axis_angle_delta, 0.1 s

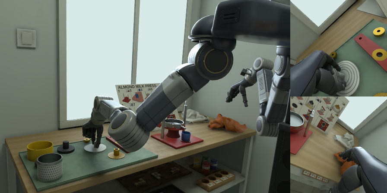R 416 -347 222, 0 0 -100, 100 0 0, 96, tips 15 -12 123, 21 106 124, 4 106 125, -13 107 122, -28 104 102. L 571 375 39, 0 0 -100, -100 -7 0, 17, tips 14 -24 125, 15 -69 126, 6 -44 75, -10 -40 66, -21 -39 59. Base. Camera -409 696 452, 85 -49 -18, -49 -87 6

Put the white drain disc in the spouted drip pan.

right position: 0.0 0.0 0.0
left position: 0.0 0.0 0.0; gripper: 1.1; thumb: 0.0 -0.6 0.0; index: 0.0 0.6 0.0; middle: 0.0 0.0 0.0; ring: 0.0 0.0 0.0; little: 0.0 0.0 0.0
base: 0.0 0.0 0.0
